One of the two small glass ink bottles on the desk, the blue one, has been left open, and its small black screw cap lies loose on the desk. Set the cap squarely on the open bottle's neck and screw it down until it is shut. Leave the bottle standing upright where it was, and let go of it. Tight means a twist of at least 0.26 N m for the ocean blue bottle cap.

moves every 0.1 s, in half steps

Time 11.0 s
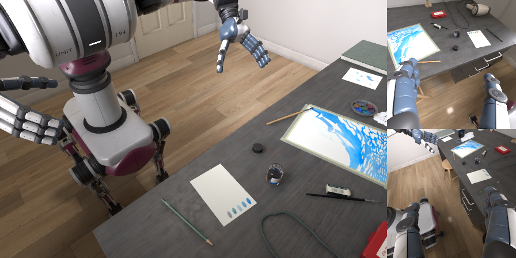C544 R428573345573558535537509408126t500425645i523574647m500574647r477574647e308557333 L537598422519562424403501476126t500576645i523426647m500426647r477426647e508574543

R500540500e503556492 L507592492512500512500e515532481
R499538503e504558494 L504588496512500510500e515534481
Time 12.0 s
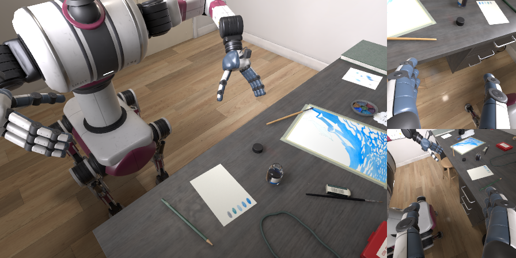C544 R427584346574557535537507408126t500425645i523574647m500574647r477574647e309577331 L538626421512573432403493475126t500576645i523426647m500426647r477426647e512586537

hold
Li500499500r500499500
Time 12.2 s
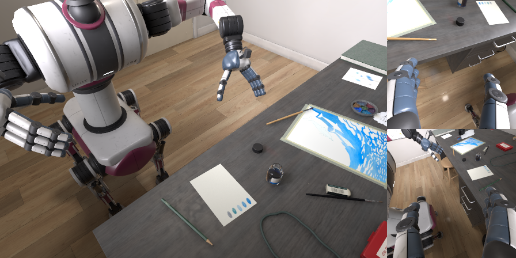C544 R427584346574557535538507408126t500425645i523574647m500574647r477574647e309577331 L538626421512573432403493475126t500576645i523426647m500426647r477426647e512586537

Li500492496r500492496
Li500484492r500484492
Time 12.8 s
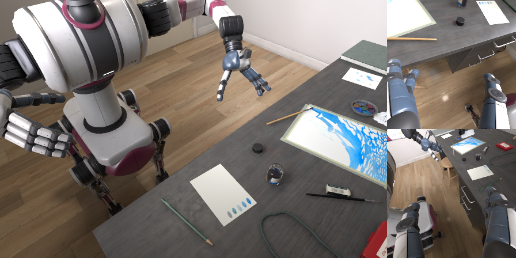C544 R427584346574557535538507408126t500425645i523574647m500574647r477574647e309577331 L538626421512573432403493475126t500576645i523404634m500426647r477404634e512586537

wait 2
Ri500502499r500502499 Li500498498r500498498
Ri500509496r500509496
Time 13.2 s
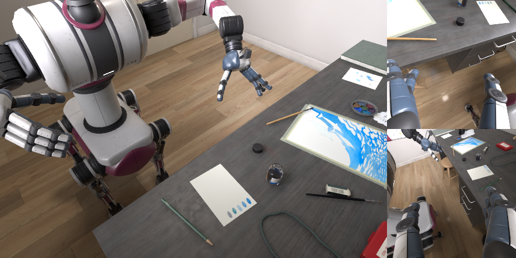C544 R427584346574557535538507408126t500425645i523574647m500574647r477574647e309577331 L538626421512573432403493475126t500576645i523399631m500426647r477399631e512586537

Ri500514493r500514493
Ri500522487r500522487
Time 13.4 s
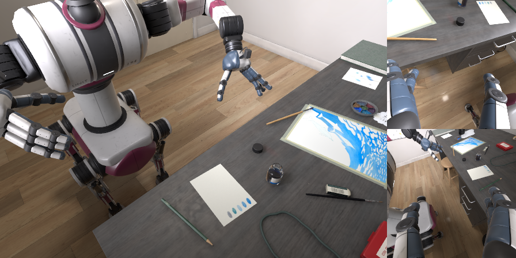C544 R427584346574557535538507408126t500425645i523581643m500574647r477581643e309577331 L538626421512573432403493475126t500576645i523399631m500426647r477399631e512586537

hold
Ri500513491r500513491
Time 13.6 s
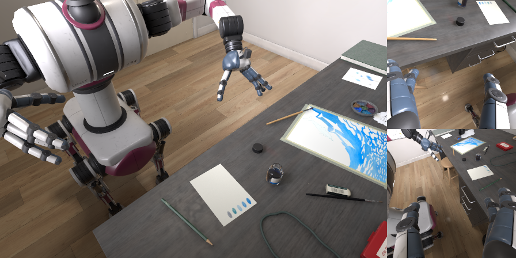C544 R427584346574557535538507408126t500425645i523594636m500574647r477594636e309577331 L538626421512573432403493475126t500576645i523399631m500426647r477399631e512586537

Ri500508493r500508493
hold
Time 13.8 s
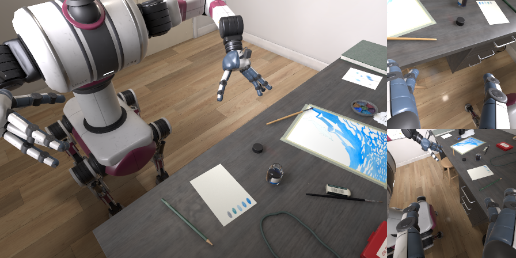C544 R427584346574557535538507408126t500424645i523599632m500574647r477599632e309577331 L538626421512573432403493475126t500576645i523399631m500426647r477399631e512586537

hold
R528504497498506501500t500508500i500502499m500493500r500502499 L502492486505494506500t500493500i500498498m500508500r500498498
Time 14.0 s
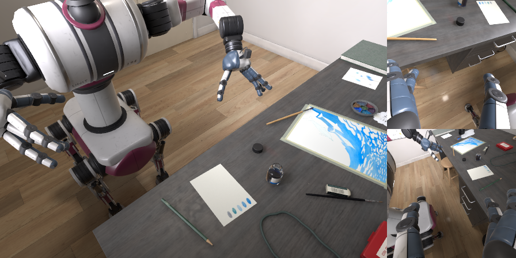C544 R427584346574557535538507408126t500424645i523602629m500574647r477602629e309577331 L538626421512573432403493475126t500576645i523399631m500426647r477399631e512586537

R557510494496512502500t500512500m500488500 L504482471510486515500t500488500m500512500
R589518491495518503500t500511500m500489500 L508476454513476522500t500489500m500511500
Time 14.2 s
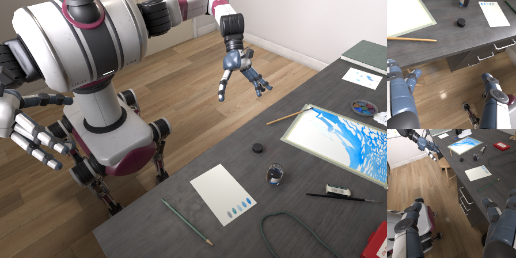C544 R431584346575558532535507407123t500429646i523603628m500569647r477603628e313573327 L538625419511575435404490472123t500572646i523399631m500431647r477399631e518584534

R610520492493522504500t500509499m500490499 L510468444518470527500t500491499m500511499
R621522496493524504500t500507499m500489499e621450420 L509466437518468527500t500493500m500511500e562472445
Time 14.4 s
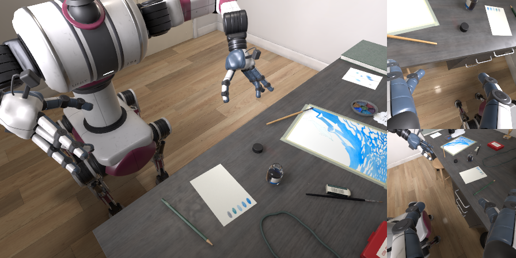C544 R441587345576560526529505404108t500436645i523603629m500562647r477603629e322566319 L539622414510579440409483462108t500564645i523400631m500438647r477400631e528580525

R623524497494524501500t500507500m500489500e634462432 L511468437520466526500t500494500m500511500e582446404
R623524501495526498500t500506500m500488500e644460444 L512466434521464525500t500494500m500512500e576434389
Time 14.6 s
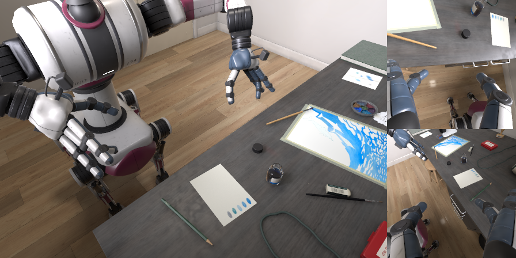C544 R454589344576562518521504402097t500440645i523603629m500555646r477603629e337562311 L540619408509583445416477451097t500561645i523400631m500445647r477400631e536575516

R622526498493526499500t500507500m500489500e649460458 L508470431521464525500t500493499m500512500e565442388
R623528504493526499500t500508500m500495500e654476468 L508472436520464522500t500492499m500512500
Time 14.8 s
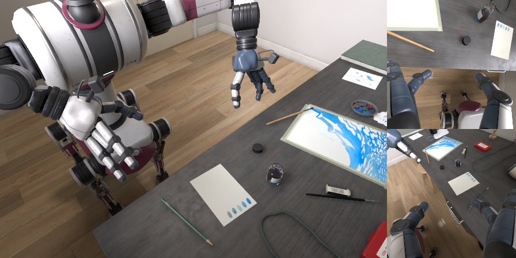C544 R470593343577563508510501400085t500444645i523603629m500546647r477603629e352557306 L541615399507590456428474435084t500556645i523400631m500454647r477400631e543569504

R621530505493526499500t500509500m500496500 L510470435520462519500t500492499m500505500
R619534506493526499500t500509500 L511476432520462517500t500491500m500505500
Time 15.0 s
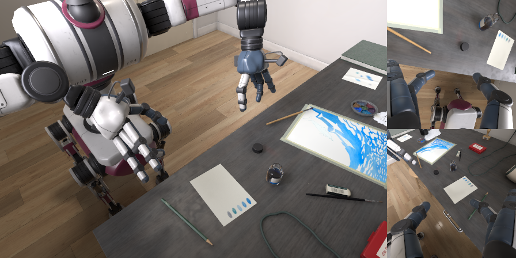C544 R483596343578563500501499400078t500448645i523603629m500544647r477603629e369555304 L542612392506593465440475424074t500552645i523400631m500460647r477400631e548563492

R619538510492526497500t500499500m500495500e655494511 L511480432520462517500t500491500
R618540513492524497500t500508500i500498502m500481498r500498502e649506522 L509486433521460514500t500490500
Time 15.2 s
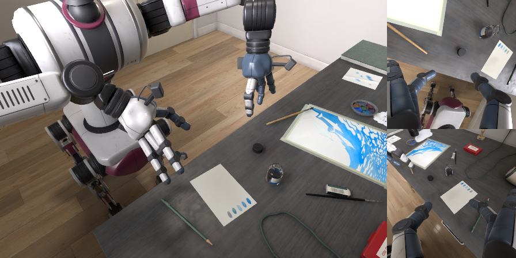C544 R492599344577563494494497400074t500452645i523603629m500543647r477603629e385555304 L543610387505595471449477417070t500548645i523400631m500461647r477400631e550559480

R615546512493522495500t500503499i500499500m500501500r500499500 L510494430521460512500t500499500i500498498m500506499r500498498
R611556512494516487500m500505500 L509510433521460510500t500490499i500501500m500519496r500501500
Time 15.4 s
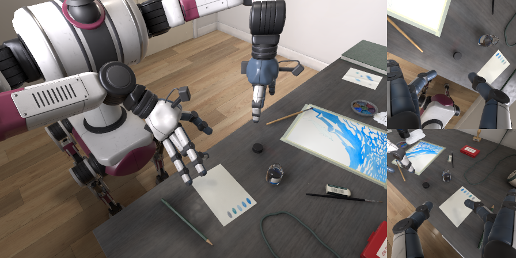C544 R508605345577562484484494401061t500454645i523601630m500533646r477601630e400557307 L544609378503598481467483407062t500543645i523400631m500463646r477400631e550555468

R605564513492508479500t500502500i500502498r500502498 L508524440521460510500t500498500i500498498m500502500r500498498
R589568508493502477500i500502498r500502498 L507538456519464506500t500497500m500494501
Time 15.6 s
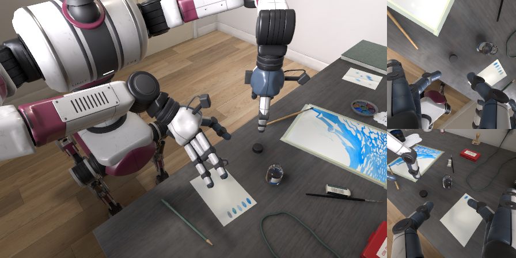C544 R519611346580557480481493402068t500455645i523599632m500541646r477599632e411563310 L545611372501599490482490402049t500540645i523402634m500473645r477402633e549554457

R569566504497500479500t500501500 L505542473515470504500i500497498r500497498
R547554501496500484500i500504496r500504496 L503536487513476503500i500497498r500497498
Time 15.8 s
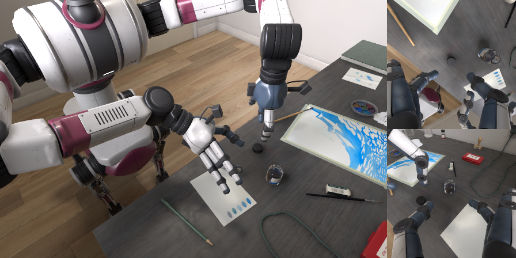C544 R527618347584551480481493402069t500456645i523599633m500542646r477599633e416571312 L546616369501600496494496400058t500540645i523401633m500465646r477401632e549554450

R530542498496500488500i500503498r500504496 L502526495510484502500i500496496r500496496
R514524497 L500516500504492500500
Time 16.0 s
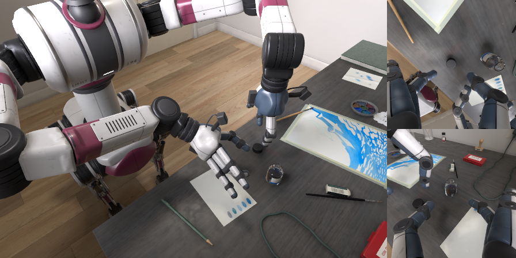C544 R531623346586547479480492402069t500456645i523599632m500542646r477599633e418577313 L546619368500600500500500400059t500540645i523400631m500463646r477400631e548555447

R504508500i500504496 Li500497497r500497497
Ri500502498 Li500497498r500497498
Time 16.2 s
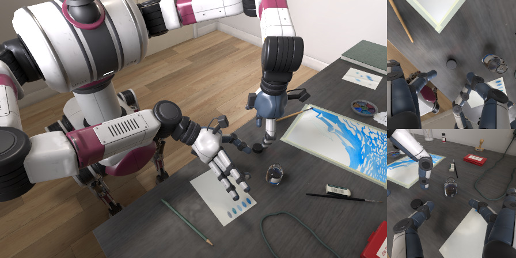C544 R531624346586546479480492402069t500456645i523601631m500542646r477599633e418578313 L546620368500600501502501400059t500540645i523400632m500463646r477400632e548555447

hold
hold
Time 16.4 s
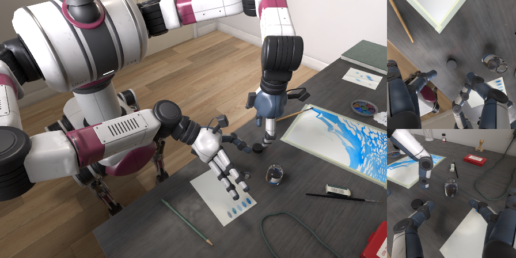C544 R531623346586546479480492402069t500456645i523602629m500542646r477599633e418578313 L546619368500600500502500400059t500540645i523399631m500463646r477399631e548555447

L500514500t500492500m500505500
L499528498t500490500
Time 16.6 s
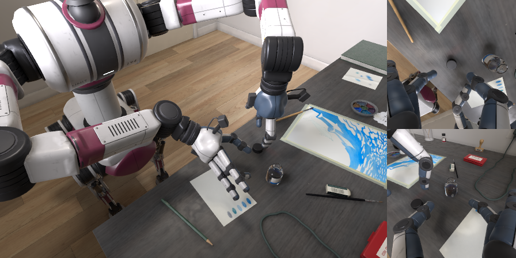C544 R531624346586546479480492402069t500456645i523602629m500542646r477599633e418578313 L546620368500600500502500400058t500539645i523398630m500463647r477398630e548555447

L499540498t500495500m500505500
L500546500t500495500m500505500
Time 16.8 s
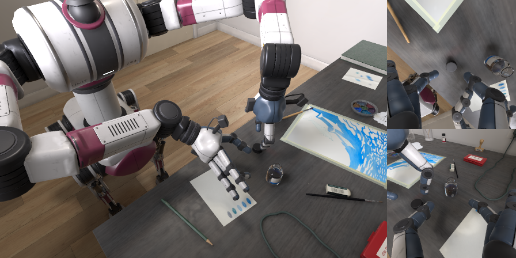C544 R531624346586546479480492402069t500456645i523602629m500542646r477599633e418578313 L546625368500600500502500400048t500533645i523398629m500467647r477398629e549557447

L500544500t500499500m500501500
L500538500t500495499i500501501m500506499r500501501
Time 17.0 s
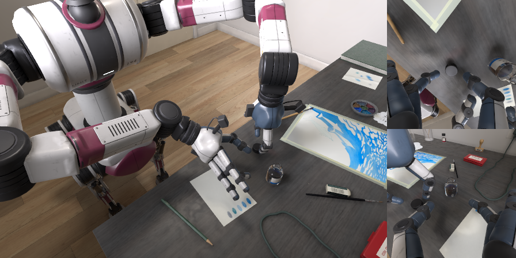C544 R531624346586546479480492402069t500456645i523602629m500542646r477599633e418578313 L546629368500600500502500400045t500532645i523398629m500469647r477398629e549559446

L500528500t500498500i500499500m500503500r500499500
L500518500t500495499i500501501m500507499r500501501
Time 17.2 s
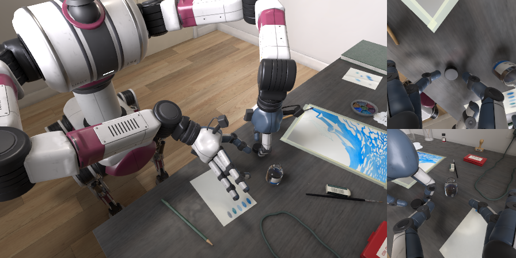C544 R531624346586546479480492402069t500456645i523602629m500542646r477599633e418578313 L546633368500600500502500400041t500530645i523398629m500472646r477398629e549560446

L500510500t500500501i500500499m500500501r500500499
hold
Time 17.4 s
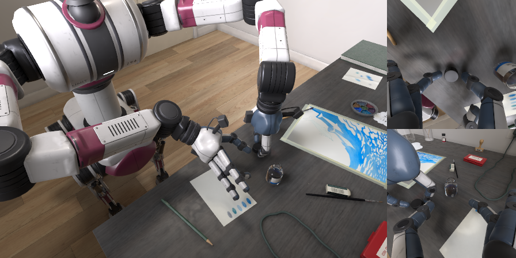C544 R531624346586546479480492402069t500456645i523602629m500542646r477599633e418578313 L546634368500600500502500400037t500529644i523399631m500474646r477399631e549561446

Lt500501500i500497497r500497497
Li500498498m500499500r500498498
hold
Rt500505500m500495500 Lt500495500i500497497m500506500r500497497
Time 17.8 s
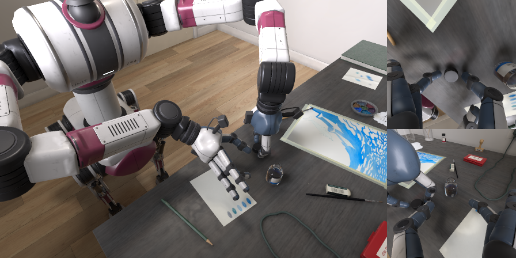C544 R531624346586546479480492402069t500456645i523602629m500542646r477599633e418578313 L546634368500600500502500400040t500530645i523401633m500472647r477401633e549561446

hold
Rt500505500m500495500
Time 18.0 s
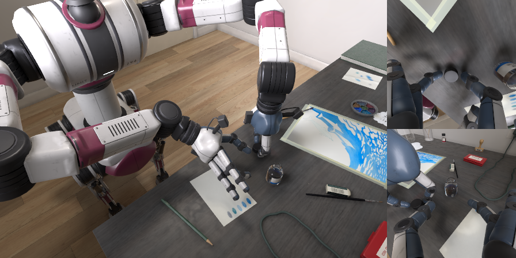C544 R531624346586546479480492402063t500459645i523602629m500539646r477599633e418578313 L546634368500600500502500400033t500527645i523402633m500476647r477402633e549561446

Rt500505500m500495500 Lt500495500m500506499
Rt500505500m500496500 Lt500495500m500506500
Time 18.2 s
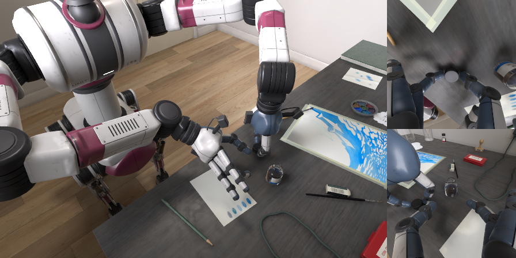C544 R531624346586546479480492402060t500460645i523602629m500537646r477599633e418578313 L546634368500600500502500400030t500525645i523402633m500478647r477402633e549561446

Rt500503500m500495500r500504497 Lt500495500m500506500
Rt500510498i500496504m500485497r500501499 Lt500498499m500505498
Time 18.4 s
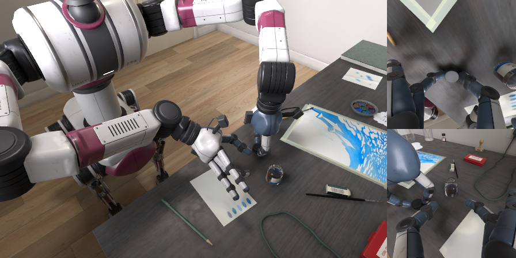C544 R531624346586546479480492402053t500463645i523602629m500534646r477599632e418578313 L546634368500600500502500400026t500523645i523402633m500479647r477402633e549561446

Rt500503500i500500501m500496500r500503497 Lt500493497i500498499m500512495r500498499
Rt500500501i500501499m500503501 Lt500488496i500502501m500519492r500502501
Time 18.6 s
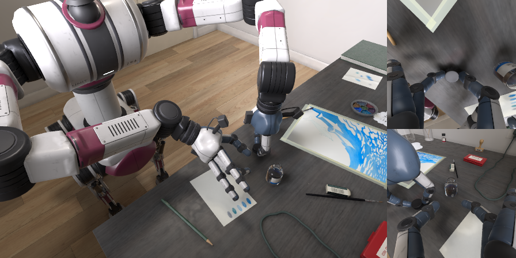C544 R531624346586546479480492402041t500468644i523601631m500526645r477600631e418578313 L546634368500600500502500400025t500524645i523401633m500481646r477401633e549561446

Rt500497501r500503498 Lt500486495i500505504m500519492r500505504
Lt500486495i500506505m500520492r500506505
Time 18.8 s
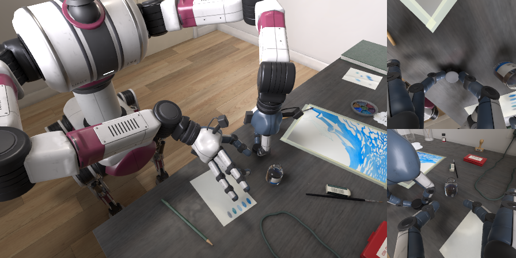C544 R531624346586546479480492402047t500466645i523601631m500531646r477601630e418578313 L546634368500600500502500400024t500523645i523403634m500481646r477403634e549561446

Ri500503497 Lt500486495i500507505r500507505
R505506497500500496500 L500490500t500486495i500506504m500521492r500506505
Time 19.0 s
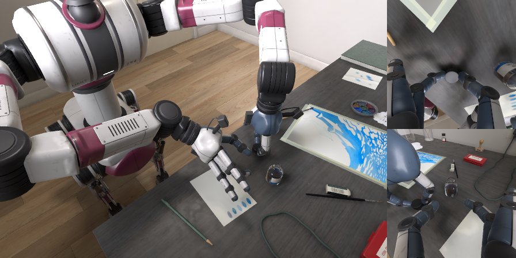C544 R531624346586546479480492402050t500465645i523600631m500533647r477602630e418578313 L546634368500600500502500400023t500522644i523406636m500481646r477406636e549561446

R518514496497500490500 L500474500i500504503
R530522494497500486500r500502498e507550510 L500452496i500505503m500522491r500505503
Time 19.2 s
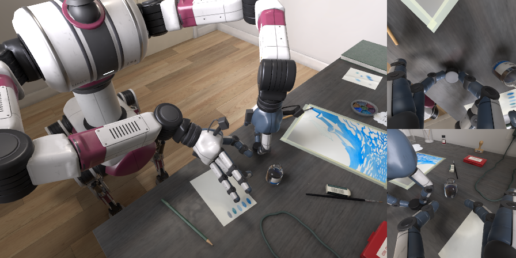C544 R532624346587544479480492402051t500465645i523600631m500533647r477601631e419581314 L546632368500600500502500400023t500522644i523410639m500481646r477410639e549560446

R541526493495500480500 L501432488t500485495
R546526489496500478500 L505426475i500502501r500504502
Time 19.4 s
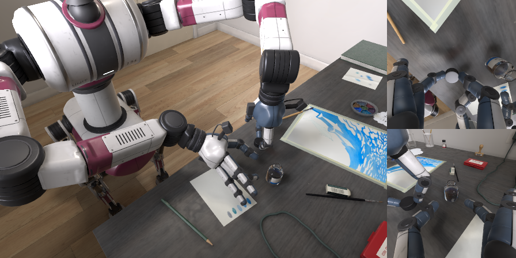C544 R537627345590537478479492403051t500465645i523600631m500533647r477601631e420587315 L546624367500600500502500400023t500522644i523414641m500481646r477413641e548557446

R544522489497500479500 L509432460i500502501r500504502
R538516492496500482500 L512446443i500503501r500504502
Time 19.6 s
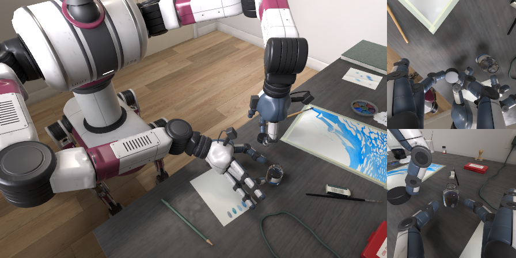C544 R542630344593530477479492403051t500465645i523600631m500533647r477601631e422593317 L547617363500600500502500400023t500522644i523414642m500481646r477415642e547554442

R532510493496500487500 L514464429
R526508494497500490500 L515484426i500503502r500503502
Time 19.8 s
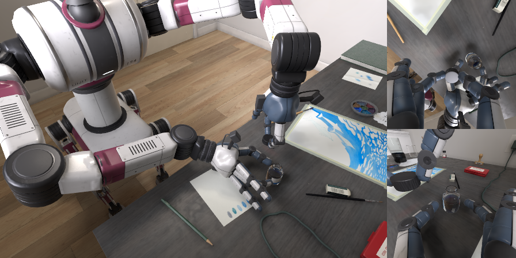C544 R546631343594525477479491403051t500465645i523600631m500533647r477601631e423596320 L548613356500600501502501400023t500522644i523417643m500481646r477417643e544553435

R518506496 L515500430i500505502r500503501
R511502499 L513508445
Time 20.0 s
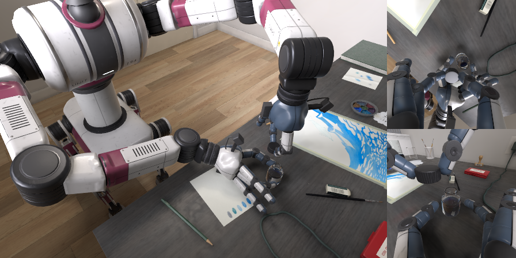C544 R548631342595523477478491403051t500465645i523600631m500533647r477601631e424598321 L549612348499600501502501400023t500522644i523418644m500481646r477419644e540554427

R505500497 L507512461i500502501r500501500
L505512478i500501500r500502501
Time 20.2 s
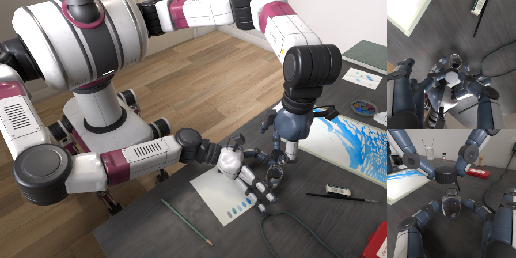C544 R549631342595523477478491403051t500465645i523600631m500533647r477601631e425598321 L550613344500600501502501400023t500522644i523421645m500481646r477421644e538555422

L502508490
hold
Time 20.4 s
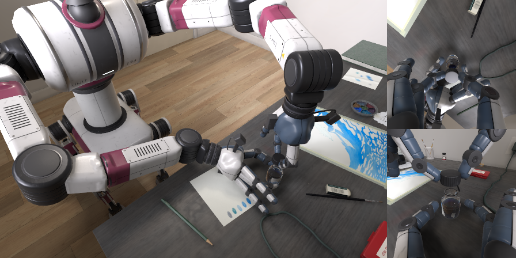C544 R549631342595523477478491403051t500465645i523600631m500533647r477601631e425598321 L550614342500600501502501400023t500522644i523422645m500481646r477421645e537556420

hold
hold
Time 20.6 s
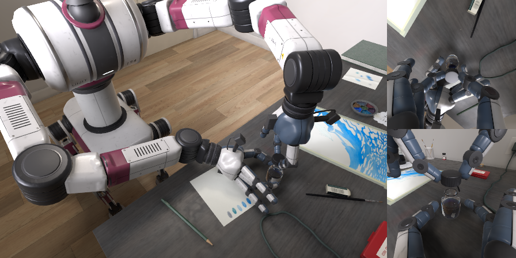C544 R549631342595523477478491403051t500465645i523600631m500533647r477601631e425598321 L550614342500600500502500400023t500522644i523422645m500481646r477422645e537556421

R499500503t500504500i500502498m500495500r500502498 L502502499
R497500504t500505500
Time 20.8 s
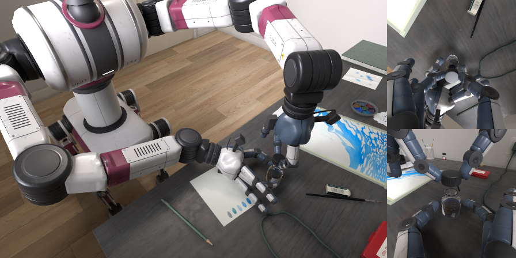C544 R548631342595523477478491403050t500465645i523600631m500533647r477601631e425598321 L551614342500600500502500400023t500522644i523422645m500481646r477422645e537556421

Rt500505500m500495500
Rt500505500m500494500 L500502500
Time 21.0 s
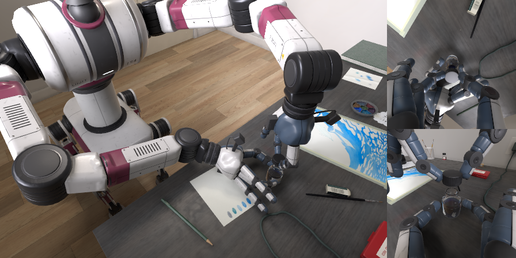C544 R548631343595523477478491403042t500469645i523600632m500528647r477600631e425598321 L551615342500600500502500400023t500522644i523422645m500481646r477422645e537556420

Rt500506500m500495500
Rt500506500m500494500 L502504499
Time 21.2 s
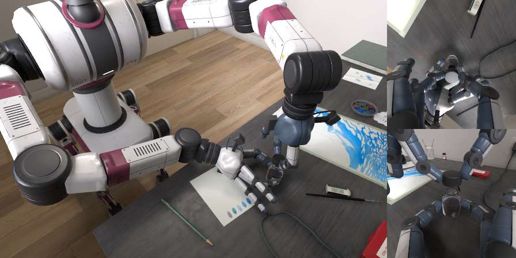C544 R548631343595523477478491403036t500472645i523600632m500526647r477600631e425598321 L551615342500600500502500400023t500522644i523422645m500481646r477422645e537556420

Rt500506500m500494500
Rt500505499m500492498r500502498
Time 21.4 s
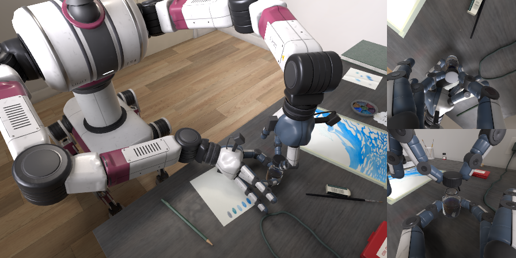C544 R548631343595523477478491403034t500473646i523600632m500525648r477600631e425598321 L551615342500600500502500400023t500522644i523422645m500481646r477422645e537556420

Rt500515495i500500499m500477491r500499500 L500502500
Rt500524490i500497502m500463482r500496503
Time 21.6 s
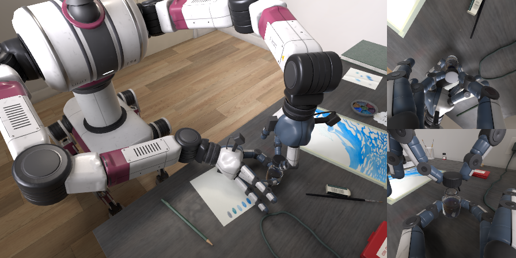C544 R548631343595523477478491403032t500474645i523598633m500524647r477598633e425598321 L551615342500600500502500400023t500522644i523422645m500481646r477422645e537556420

Rt500527488i500495504m500460479r500494504
Rt500528488i500495504m500460479r500495504
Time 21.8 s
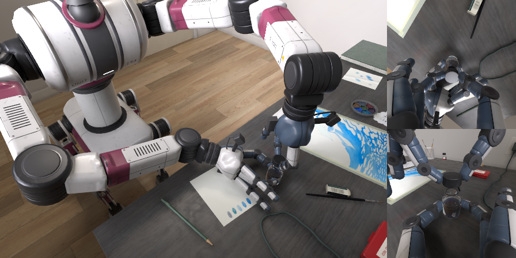C544 R548631343595523477478491403031t500475644i523593637m500524646r477592638e425598321 L551615342500600500502500400023t500522644i523422645m500481646r477422645e537556420

Ri500497502m500459479r500497502
Rt500526489i500498502
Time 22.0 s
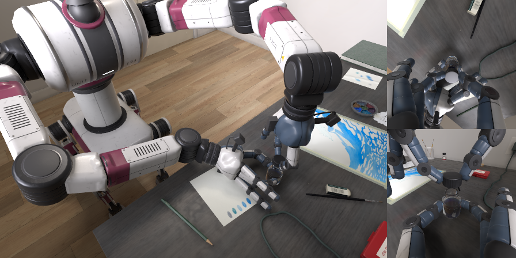C544 R548631343595523477478491403030t500476644i523591639m500524646r477590639e425598321 L551615342500600500502500400023t500522644i523422645m500481646r477422645e537556420

Ri500498501r500499501
Ri500498501r500497502 L503502501
